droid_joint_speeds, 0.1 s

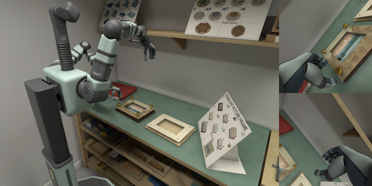R joints 166 13 26 94 31 -35 -16, 536 -157 1324, 1 0 -100, 100 10 1, 42, tips 13 12 104, 18 66 105, 3 67 106, -10 67 102. L joints 116 19 49 126 51 35 7, 445 86 978, -1 -6 -100, -100 6 0, 50, tips 12 -8 104, 17 -70 105, 4 -71 105, -11 -71 102. Torso joints 826. Base. Camera -343 -886 1617, 66 61 -43, 68 -74 -1

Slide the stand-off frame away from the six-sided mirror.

[0.00, 0.10, 0.04, 0.40, -0.03, 0.35, 0.14, 0.42, -0.001, -0.037, 0.000, 0.000, 0.038, 0.000, 0.000, 0.038, 0.007, 0.000, 0.028, 0.000, 0.01, -0.02, 0.01, -0.01, 0.01, -0.02, 0.02, 0.38, 0.000, 0.000, 0.000, 0.000, 0.000, 0.000, 0.000, 0.000, 0.000, 0.000, 0.000, 0.000, 0.000, 0.000, 0.000, 0.00]
